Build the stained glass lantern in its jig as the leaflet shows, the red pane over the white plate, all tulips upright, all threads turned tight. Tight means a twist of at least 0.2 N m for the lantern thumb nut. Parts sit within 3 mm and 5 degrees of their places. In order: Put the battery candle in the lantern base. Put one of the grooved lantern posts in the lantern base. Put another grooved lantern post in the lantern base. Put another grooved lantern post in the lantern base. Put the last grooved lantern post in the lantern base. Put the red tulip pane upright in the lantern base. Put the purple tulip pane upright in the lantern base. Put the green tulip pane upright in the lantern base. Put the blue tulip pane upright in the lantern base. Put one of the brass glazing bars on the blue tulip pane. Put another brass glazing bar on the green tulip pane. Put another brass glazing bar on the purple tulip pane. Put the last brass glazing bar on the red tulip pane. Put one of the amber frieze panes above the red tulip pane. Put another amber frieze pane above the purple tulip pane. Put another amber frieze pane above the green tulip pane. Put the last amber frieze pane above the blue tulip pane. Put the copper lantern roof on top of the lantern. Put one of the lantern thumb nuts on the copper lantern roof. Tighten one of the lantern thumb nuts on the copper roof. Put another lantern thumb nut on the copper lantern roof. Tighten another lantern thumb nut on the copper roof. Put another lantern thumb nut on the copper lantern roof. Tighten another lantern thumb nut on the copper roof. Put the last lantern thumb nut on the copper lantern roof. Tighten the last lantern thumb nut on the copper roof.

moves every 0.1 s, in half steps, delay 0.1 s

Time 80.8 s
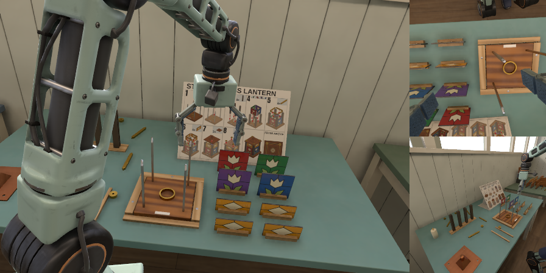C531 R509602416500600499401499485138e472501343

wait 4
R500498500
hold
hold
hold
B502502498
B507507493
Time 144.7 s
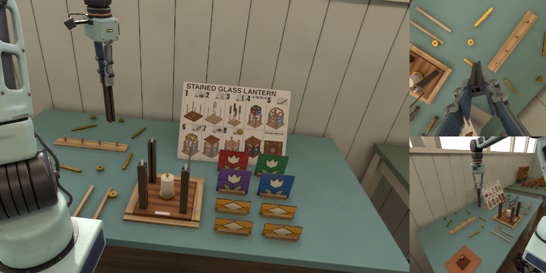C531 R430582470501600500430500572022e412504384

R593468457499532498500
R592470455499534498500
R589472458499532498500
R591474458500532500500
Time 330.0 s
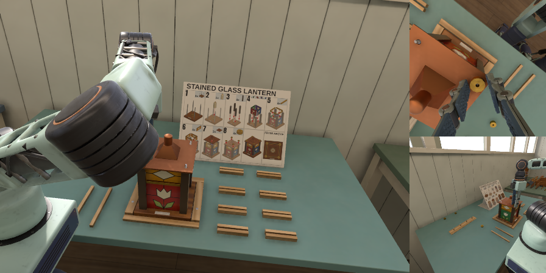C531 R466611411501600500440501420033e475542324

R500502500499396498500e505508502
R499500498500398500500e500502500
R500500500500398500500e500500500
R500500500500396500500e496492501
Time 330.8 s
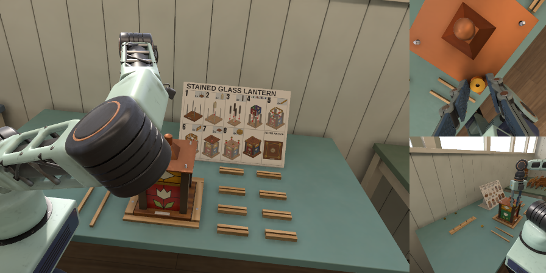C531 R466611411501600500576499435033e478547325

hold
R500500500
R498500501500502500467
hold
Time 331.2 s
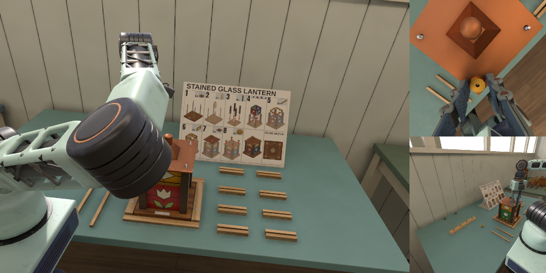C531 R466611411501600500579499438033e479548325

R500500500
hold
hold
hold
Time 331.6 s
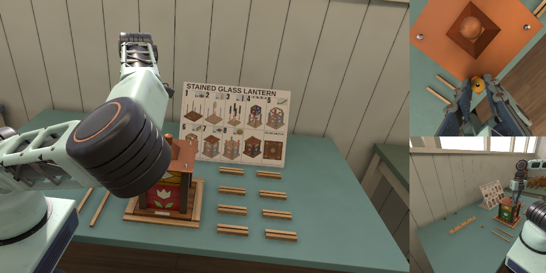C531 R466611411501600500578499438023e479548325

R500500500500508500500
R500500500500546500500
R500500500501586502500
R500498500501604502500
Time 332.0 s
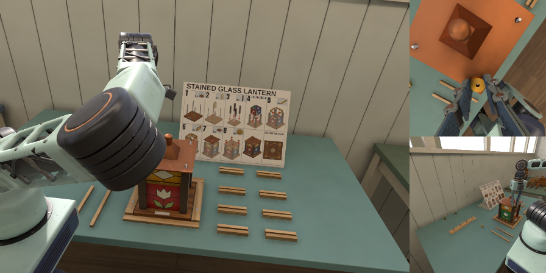C531 R466611411501600500562499421023e477545324

R500498500500610500500e451436498
R500498500500610500500
R500498500500608500500
R500498500502608499500e440436510
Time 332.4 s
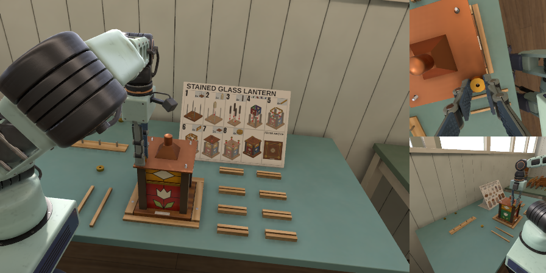C531 R466611411500600500484500401023e466531324

R502498499502610499500
R502498499500608500500e436440522
R502498499500608500500
R502498499500610500500e429444533
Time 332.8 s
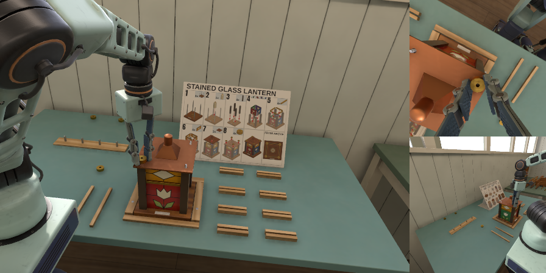C531 R465611411500600500416501445023e452517328

R502498499500608500500
R502498499500610500500e428454544
R502496499499608498500
R502496499500608500500e433464551
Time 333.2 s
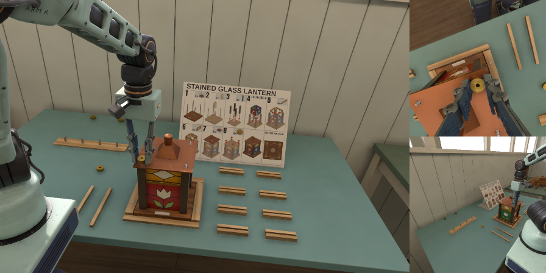C531 R465612411501600501403501525023e437506336

R503496501500610500500e440472548
R503496501500608500500
R503496501500610500500
R503496501500606500500e466488531
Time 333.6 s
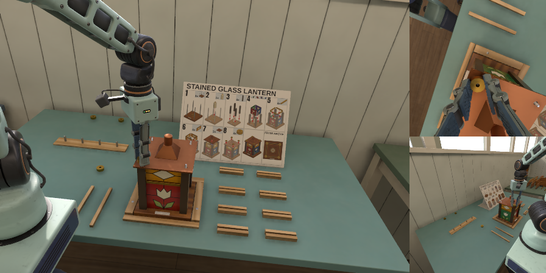C531 R465612411501600500454500589023e423499347

R503496501502606499500
R503496501502608499500
R503496501502610499500
R503496501502608499500
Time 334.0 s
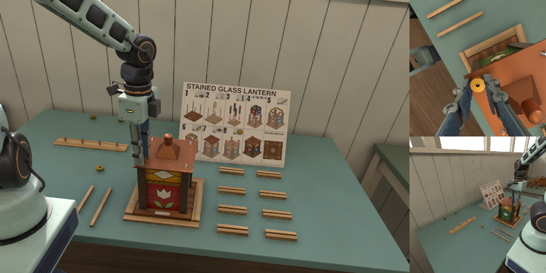C531 R465612411501600499533500594023e416497353

R503496501503610501500
R503496501502610499500
R503496501502608499500
R503496501502608499500
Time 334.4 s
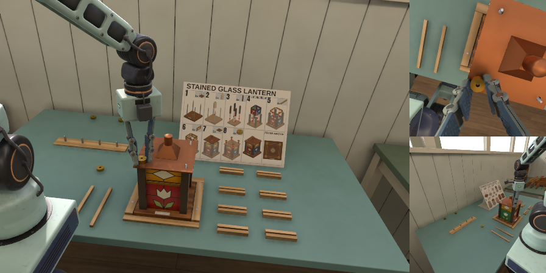C531 R465612411500600499592500539023e413496357

R503496501502602499500
R503496501502562499500
R503496501501520497500
hold
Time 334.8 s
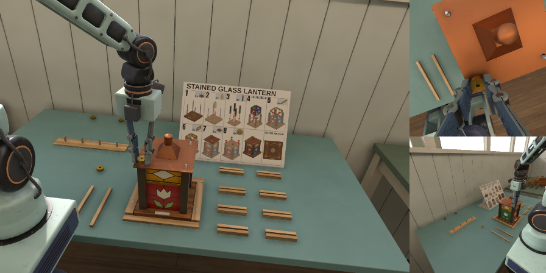C531 R465612411500600499598500480023e412496358

hold
R504494501502498499510
hold
hold
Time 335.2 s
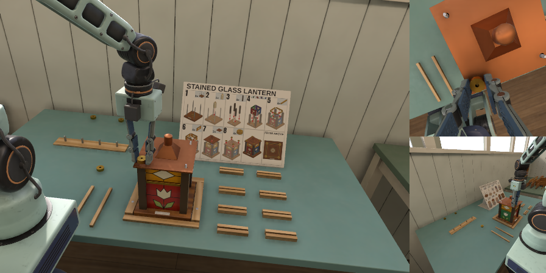C531 R466611412500600500598500480031e412496358

R498500501
R498500501499492498500e506500492
R500500500499456498500e507500489
R499500498500416500500
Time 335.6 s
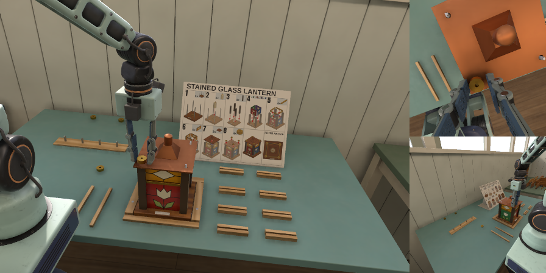C531 R466611412501600500599499487033e413496357

R499500498498400501500
R500500500497398499500
R501500502499396498500
R500500500499398498500e512504485
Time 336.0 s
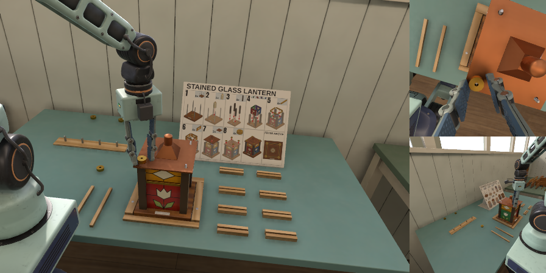C531 R466611411501600500582499558033e414496356

R499500498497396499500
R498500501498396501500
R498500501498398501500e518504485
R500500500500398500500
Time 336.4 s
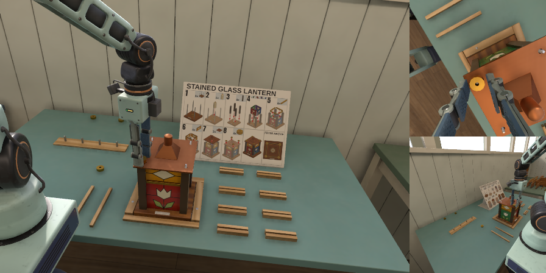C531 R466611412501600500517500599033e416497353

R502500499500396500500
R500500500497396499500e533510472
R498500501497396499500
R500500500499398498500
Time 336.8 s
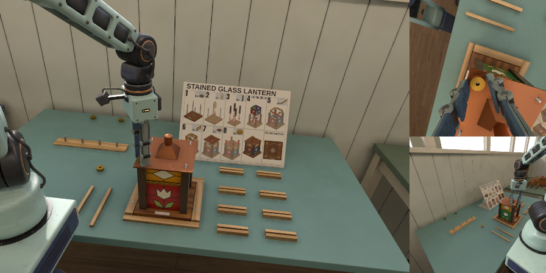C531 R466611412501600500442501582033e422499348

R500500500500396500500e556524453
R500502500500398500500
R502502499497400499500
R499500498497398499500e567540460
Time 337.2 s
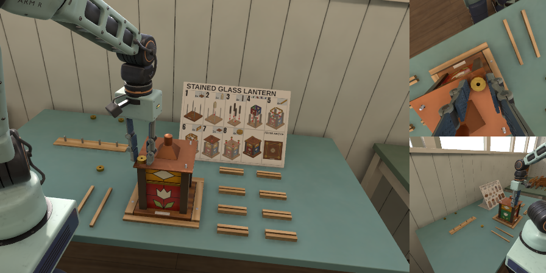C531 R466611411501600501401501516033e434504338

R498500501500398500500
R500500500500398500500
R500500500497400499500e566552471
R500500500497396499500
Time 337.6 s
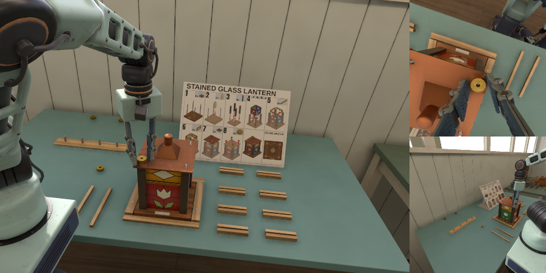C531 R466611411501600500418501442033e448513329

R500502500500396500500
R498500501500398500500e560560484
R498500501499398498500
R500502500499398498500
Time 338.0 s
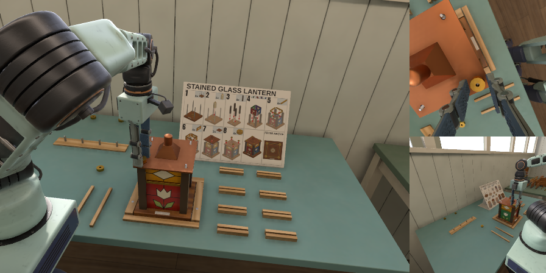C531 R466611411501600501484501401033e462527324

R500502500498398501500e552562499
R500500500498406501500
R500500500500440500500
hold
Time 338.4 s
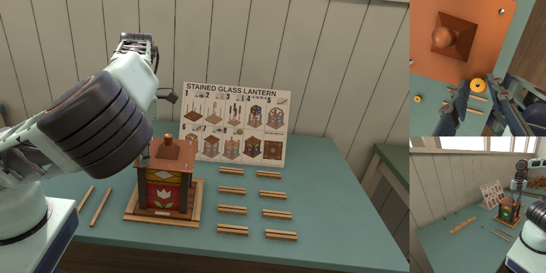C531 R466611411501600500553500415033e473540324

R500500500
hold
R500500500498500501467
hold
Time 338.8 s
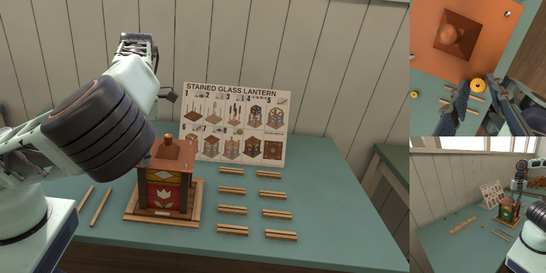C531 R466611411501600500556500417033e474541323

hold
hold
R500500500502508499500
R500500500500546500500e482476498
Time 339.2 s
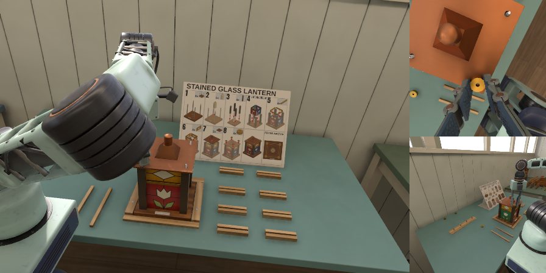C531 R466611411500600500555500417023e474541324

R500500500500584500500
R500500500500604500500e452440502
R500500500500606500500
R500500500500606500500
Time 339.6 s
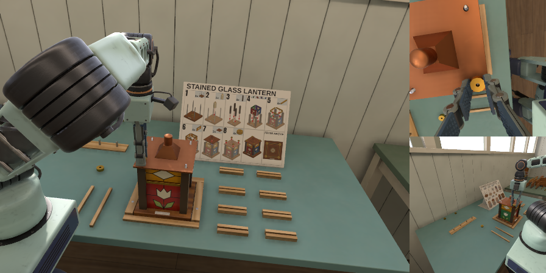C531 R465611411501600500495500400023e467532324

R500500500500606500500e441440514
R502500499500604500500
R502500499500604500500
R502500499502608499500e431444528
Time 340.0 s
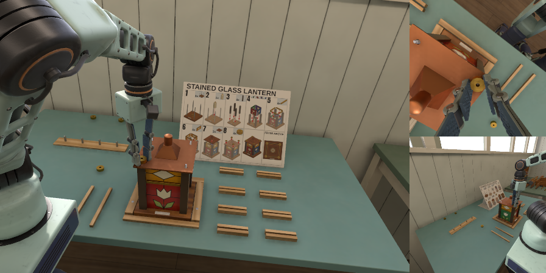C531 R465611411500600500425500434023e454518327

R500500500500606500500
R500500500500606500500e431452541
R500500500500606500500
R502500499500606500500e432462547
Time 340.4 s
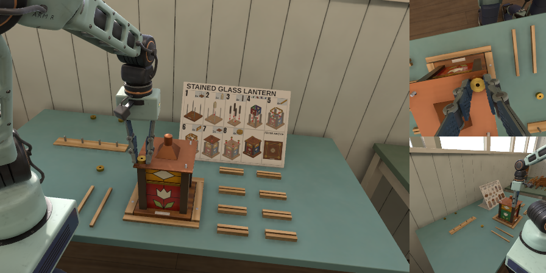C531 R465612411501600501401501510023e439507334

R502500499500602500500
R502500499500604500500e444474547
R500500500500606500500
R500500500500606500500
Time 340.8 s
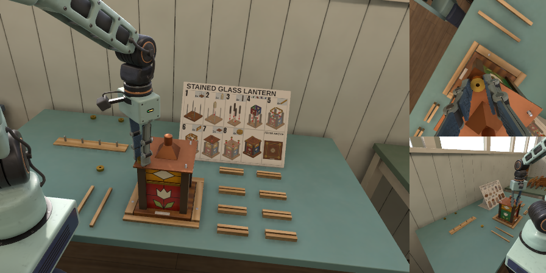C531 R465612411501600500438500579023e425500345

R502500499500604500500e470492529
R502500499501604502500
R502500499503606501500
R500500500502606499500
